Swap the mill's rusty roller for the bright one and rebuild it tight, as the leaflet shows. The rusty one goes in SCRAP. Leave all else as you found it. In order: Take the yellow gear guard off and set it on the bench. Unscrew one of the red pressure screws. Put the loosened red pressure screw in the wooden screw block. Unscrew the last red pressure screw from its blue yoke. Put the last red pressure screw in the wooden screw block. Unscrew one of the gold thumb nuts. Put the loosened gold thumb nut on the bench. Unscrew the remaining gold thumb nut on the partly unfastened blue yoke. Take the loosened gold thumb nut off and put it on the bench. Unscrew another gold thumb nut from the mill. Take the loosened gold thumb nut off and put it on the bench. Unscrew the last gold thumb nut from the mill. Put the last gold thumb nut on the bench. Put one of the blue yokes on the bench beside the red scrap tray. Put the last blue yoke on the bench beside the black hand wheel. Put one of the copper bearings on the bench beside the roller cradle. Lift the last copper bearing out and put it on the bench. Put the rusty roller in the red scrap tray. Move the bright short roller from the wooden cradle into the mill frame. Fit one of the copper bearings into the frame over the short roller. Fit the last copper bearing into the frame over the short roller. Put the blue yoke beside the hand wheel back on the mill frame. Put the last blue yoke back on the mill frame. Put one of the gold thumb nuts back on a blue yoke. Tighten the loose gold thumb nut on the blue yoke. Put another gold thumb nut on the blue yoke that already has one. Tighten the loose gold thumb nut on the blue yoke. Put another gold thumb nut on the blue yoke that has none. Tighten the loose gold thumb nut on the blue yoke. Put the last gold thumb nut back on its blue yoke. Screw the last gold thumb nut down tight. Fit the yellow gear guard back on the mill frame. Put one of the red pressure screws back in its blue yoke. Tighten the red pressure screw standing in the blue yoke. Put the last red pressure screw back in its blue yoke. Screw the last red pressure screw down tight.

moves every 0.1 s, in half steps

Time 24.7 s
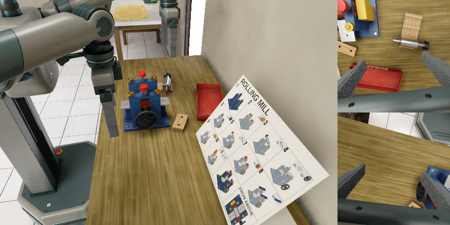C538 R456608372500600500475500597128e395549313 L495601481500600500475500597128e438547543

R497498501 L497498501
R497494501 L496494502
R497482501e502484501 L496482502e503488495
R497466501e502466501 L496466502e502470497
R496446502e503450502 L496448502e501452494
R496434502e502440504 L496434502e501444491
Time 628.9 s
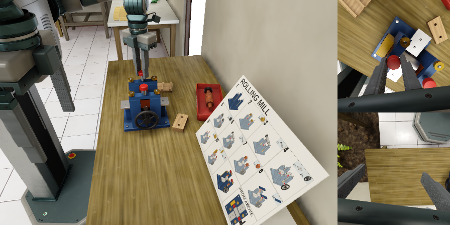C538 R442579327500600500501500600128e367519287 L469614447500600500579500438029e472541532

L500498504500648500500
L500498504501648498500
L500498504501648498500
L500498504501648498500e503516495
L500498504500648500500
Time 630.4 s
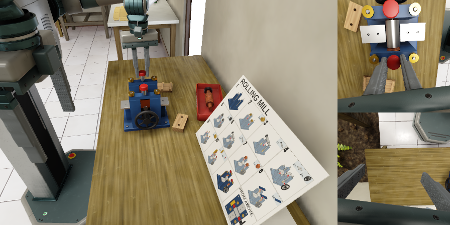C538 R442579327500600500501500600128e367519287 L469614447499600500403500474029e473548532

L499498502498410499509
L499498502500372500500e498484499
L498498503500358500500
L496498502500354500500
L496498502501354498500
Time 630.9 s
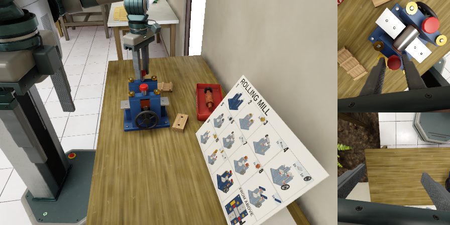C538 R442579327500600500501500600128e367519287 L469614447500600500459500409038e473545532

L499498502500354500500e498482499
L499498502500354500500
L499498502500354500500
L496498502500354500500
L497498501500356500500e499484495
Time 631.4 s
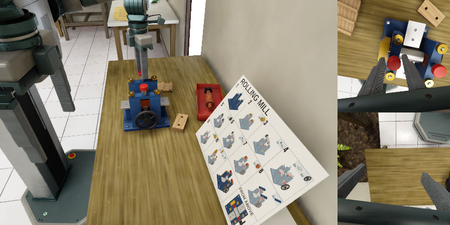C538 R442579327500600500501500600128e367519287 L469614447500600500557500418038e473542532

L497498501500356500500
L499498502500354500500
L498498503500354500500e497478498
L498498503500354500500
L498498503500354500500
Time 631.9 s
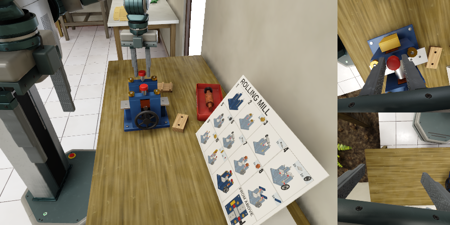C538 R442579327500600500501500600128e367519287 L469614447500600500600500496038e472538532

L496500502500354500500
L497498501500354500500e497478494
L497498501500356500500
L499498502500356500500
L499498502500354500500e495474493
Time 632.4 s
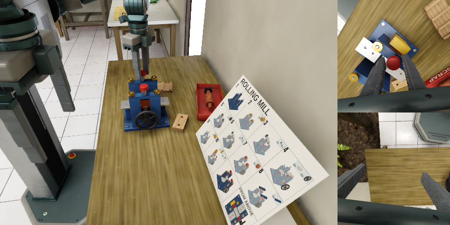C538 R442579327500600500501500600128e367519287 L469614447500600500555500583038e471533531

L499498502500354500500
L498498503500354500500
L496498502498354499500
L498498503500354500500e493472492
L497498501500360500500
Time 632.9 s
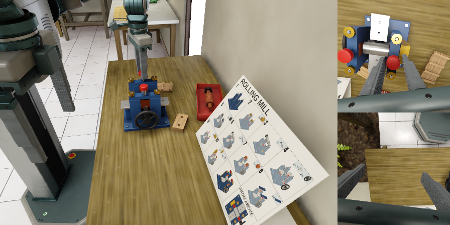C538 R442579327500600500501500600128e367519287 L469614448500600500448500585038e470528530

L499498502500384500500
L497498501498414499500
L498498503498450499500
hold
hold
